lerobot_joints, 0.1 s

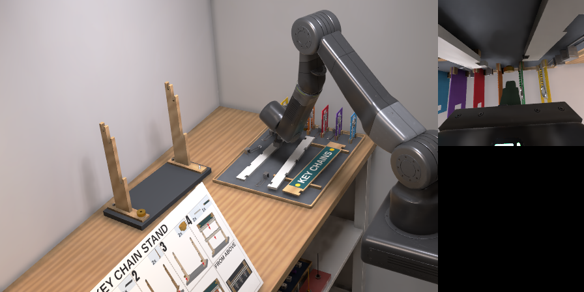R joints 22 64 89 -94 54 -31, 563 -392 58, -1 -87 -49, 100 -1 -1, 0. Torso joints 489. Base. Camera -242 1352 1107, 47 -72 -51, -86 -51 -8
{"j1.pos": 21.9, "j2.pos": 64.0, "j3.pos": 89.2, "j4.pos": -94.4, "j5.pos": 54.4, "j6.pos": -31.4, "grip.pos": 0, "t1.pos": 489.3, "forward.pos": 0.0, "left.pos": 0.0, "turn_left.pos": 0.0}

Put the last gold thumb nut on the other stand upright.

{"j1.pos": 22.3, "j2.pos": 64.3, "j3.pos": 88.9, "j4.pos": -94.8, "j5.pos": 54.2, "j6.pos": -31.3, "grip.pos": 0, "t1.pos": 489.3, "forward.pos": 0.0, "left.pos": 0.0, "turn_left.pos": 0.0}
